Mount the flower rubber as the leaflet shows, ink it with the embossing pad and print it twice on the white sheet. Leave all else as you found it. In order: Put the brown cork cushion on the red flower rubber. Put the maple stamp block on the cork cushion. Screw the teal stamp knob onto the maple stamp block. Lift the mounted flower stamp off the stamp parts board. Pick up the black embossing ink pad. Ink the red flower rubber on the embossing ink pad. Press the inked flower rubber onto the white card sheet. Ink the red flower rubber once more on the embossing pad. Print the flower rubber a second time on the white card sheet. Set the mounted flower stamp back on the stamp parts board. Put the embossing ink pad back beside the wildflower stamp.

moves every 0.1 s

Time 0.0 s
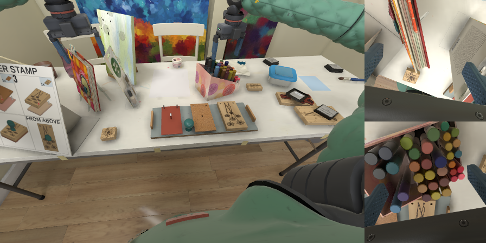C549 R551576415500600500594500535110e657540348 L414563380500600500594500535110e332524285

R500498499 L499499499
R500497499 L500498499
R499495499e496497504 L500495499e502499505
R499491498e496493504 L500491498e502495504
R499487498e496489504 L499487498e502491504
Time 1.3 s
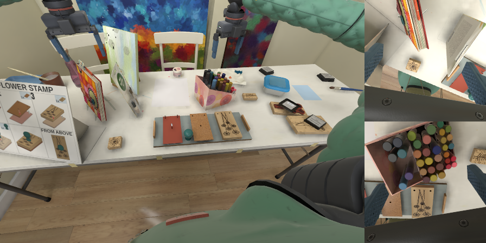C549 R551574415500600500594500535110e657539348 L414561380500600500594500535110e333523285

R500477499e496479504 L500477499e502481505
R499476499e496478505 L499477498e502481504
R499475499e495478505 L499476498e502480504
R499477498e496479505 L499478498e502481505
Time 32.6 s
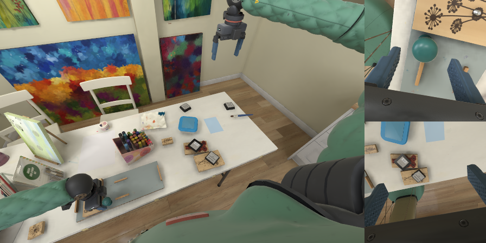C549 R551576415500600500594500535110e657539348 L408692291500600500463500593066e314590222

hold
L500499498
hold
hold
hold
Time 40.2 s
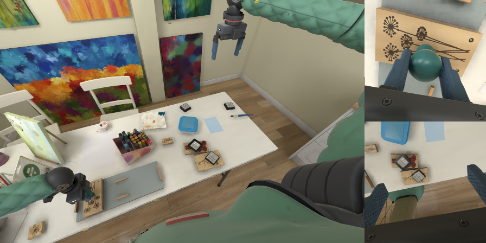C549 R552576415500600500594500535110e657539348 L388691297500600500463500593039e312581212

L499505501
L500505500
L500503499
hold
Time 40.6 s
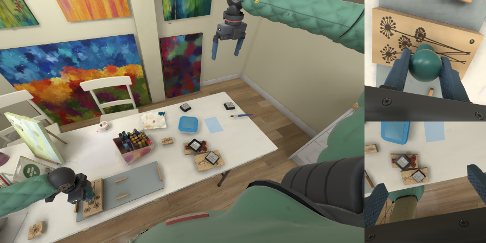C549 R551576415500600500594500535110e657539348 L387693297500600500463500593039e312582213

hold
hold
L500502499500508500500e500499509
L500505499500519500500
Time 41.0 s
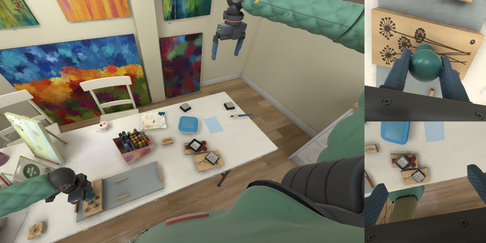C549 R551576415500600500594500535110e657539348 L387694297500600500467500594039e312582213

L500504500500534501500
L500502499500546500500
L500502499500552500500e499495511
L500502500500555500500
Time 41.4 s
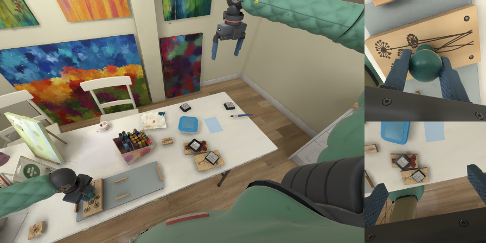C549 R551576415500600500594500535110e657540348 L387695297500600500525500597039e311580216

L500502500500556500500
L500502500500555500500e499494513
L500501500500554500500
L500501500500554500500
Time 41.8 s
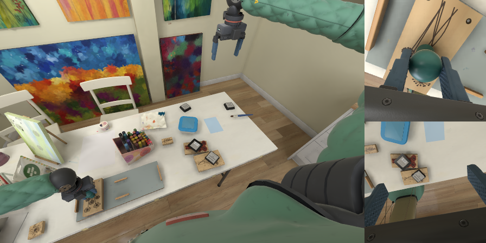C549 R551576415500600500594500535110e657540348 L387695297500600500587500550039e311577219

L500502500500555500500e499494512
L500501500500554500500
L500501500501555500500e500492515
L500501500501555500500
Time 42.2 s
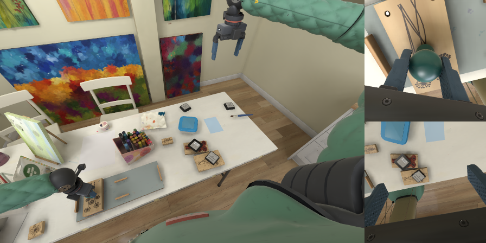C549 R551576415500600500594500535110e657539348 L387695297500600500596500473039e310574222

L501501500500554501500
L501501500500556501500e500492517
L501501500500556500500
L501502499501556500500e501489519
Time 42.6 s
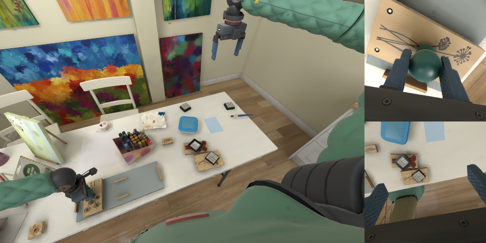C549 R551576415500600500594500535110e657539348 L387695297500600499549500413039e310570226

L501501499501554500500
L501501499500554500500
L501501499500554500500e502490520
L501501499500556500500
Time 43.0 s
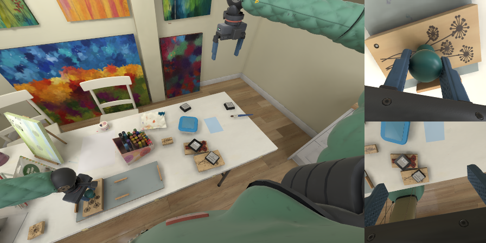C549 R552576415500600500594500535110e657539348 L387695297500600500473500404039e310564231

L501501499500555500500e502484524
L501501498500554500500
L501501498500554500500e504483527
L500501498500555500500
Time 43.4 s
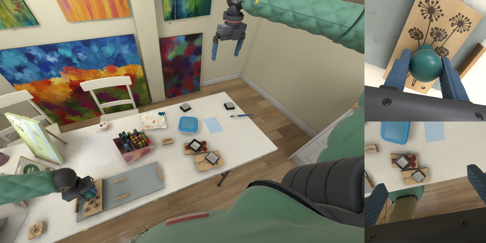C549 R552576415500600500594500535110e657540348 L387695297500600500413500451039e311558239

L500501498500554500500e505485526
L500501498500555500500e504492518
L500501498500554500500e502499510
L500501498500551500500e501502506
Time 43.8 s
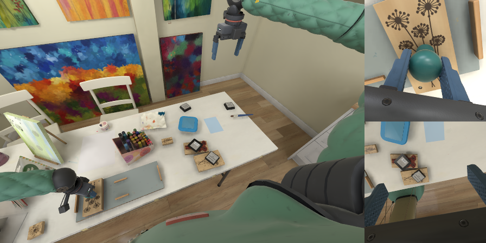C549 R552576415500600500594500535110e657539347 L387695297500600500404500527039e312553244

L500501498500533500500
L499501498500513500500
hold
hold
